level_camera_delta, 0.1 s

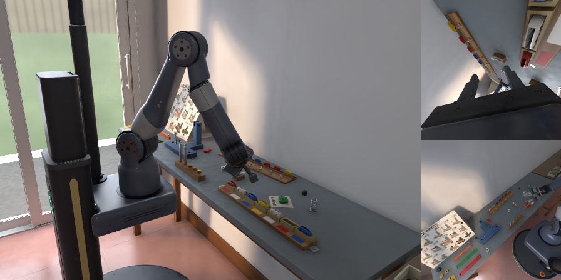R 123 473 1096, 19 55 81, -58 73 -36, 60. Base. Camera 570, 1 32 95, 100 -2 0

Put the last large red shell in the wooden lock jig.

R486498546493469480500 B500500500
